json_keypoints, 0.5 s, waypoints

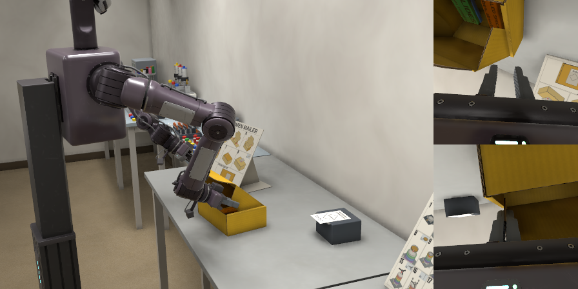R 494 -105 109, 88 -2 -48, 5 100 6, 2. L 496 159 169, 63 -41 -66, 21 91 -37, 26. Base. Camera -332 -1642 813, 43 86 -27, 89 -45 -4
{"right": {"points": [388.4, -102.8, 166.9, 493.0, -116.0, 108.5, 494.2, -94.0, 109.8]}, "left": {"points": [420.5, 208.5, 248.0, 500.8, 179.5, 160.5, 491.0, 137.9, 177.4]}, "base": [0.0, 0.0, 0.000]}

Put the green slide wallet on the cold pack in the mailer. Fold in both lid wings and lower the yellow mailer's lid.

{"right": {"points": [389.1, -103.3, 167.2, 493.6, -115.1, 108.5, 494.7, -95.2, 109.8]}, "left": {"points": [540.0, 155.4, 288.0, 560.5, 162.6, 154.8, 554.9, 50.1, 204.9]}, "base": [-0.2, 0.1, 0.000]}
